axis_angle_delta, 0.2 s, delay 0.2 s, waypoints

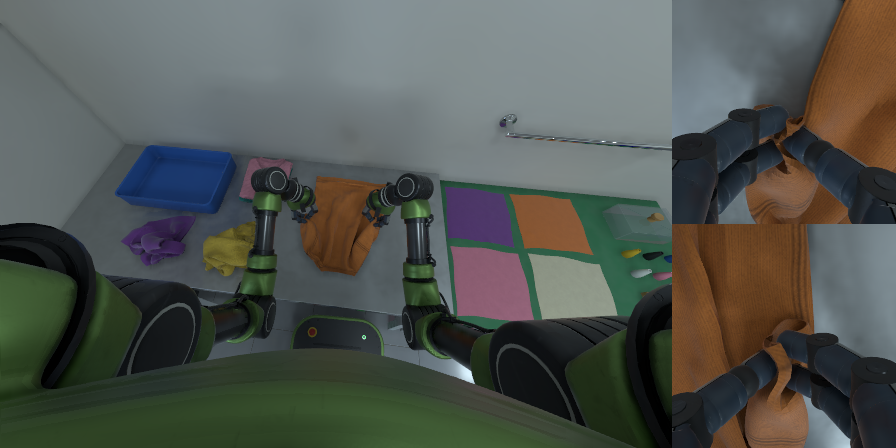R 498 -97 69, 0 0 -100, -26 -96 0, 0, tips 0 -10 146, 12 5 147, -12 5 147. L 492 151 67, 0 0 -100, 32 -95 0, 0, tips 0 8 147, 12 -6 148, -12 -6 148. Base. Head 5 62. Camera 97 6 784, 47 4 -88, 9 -100 0

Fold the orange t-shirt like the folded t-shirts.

right position: -2.4 -3.1 1.3; rotation: 0.00 0.01 -1.00 4.5; thumb: 0.0 1.8 -0.8; index: 0.0 -1.4 -0.7; middle: 0.0 -1.3 -0.6
left position: -1.7 1.7 1.2; rotation: -0.01 -0.01 1.00 7.2; thumb: 0.0 -1.9 -1.0; index: 0.0 1.6 -0.8; middle: 0.0 1.5 -0.7
base: 0.0 0.0 0.0
head: 0.5 0.1
